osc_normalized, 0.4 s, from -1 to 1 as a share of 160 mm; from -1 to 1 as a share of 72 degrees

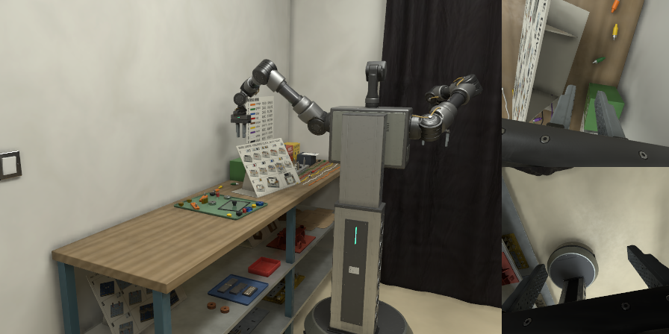R 569 -271 257, 0 0 -100, 0 -100 0, 110. L 109 733 302, 0 0 -100, 11 99 0, 28. Base. Camera -1993 -351 612, 88 43 -20, 44 -90 0

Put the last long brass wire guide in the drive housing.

[0.002, -0.003, 0.001, 0.000, 0.000, 0.000, -1.00, 0.000, 0.000, 0.000, 0.000, 0.000, 0.000, 0.49, -0.400, -0.031, 0.127]
